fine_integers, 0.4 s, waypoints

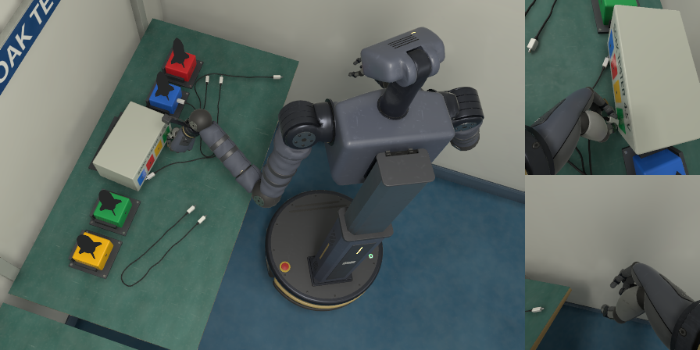R 451 -79 143, 32 56 -76, 87 -50 -1, 23, tips 15 21 125, 15 73 125, 6 44 74, -10 40 66, -21 40 59. L 299 600 55, 68 34 -65, 73 -32 60, 0, tips 8 -38 123, 17 -56 125, 7 -45 62, -10 -44 56, -22 -42 51. Base. Camera -563 477 1635, 39 -10 -91, -14 -99 5
45146,-7906,14288,-23058,-13314,-8380,2292,1515,2051,12473,1535,7314,12519,600,4371,7427,-1013,3988,6594,-2115,3958,5937,29933,60046,5467,20854,17050,12133,0,772,-3818,12289,1680,-5647,12509,655,-4478,6240,-989,-4361,5582,-2176,-4172,5095,0,0,0

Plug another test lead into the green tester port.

45182,-7874,14279,-23062,-13316,-8375,2295,1507,2056,12476,1513,7318,12514,596,4373,7439,-1020,3990,6583,-2079,3958,5959,30280,60258,5575,20781,16996,12243,0,1870,-6732,10968,2193,-2650,10863,652,-4483,6245,-1003,-4360,5481,-2113,-4097,5130,2,0,0
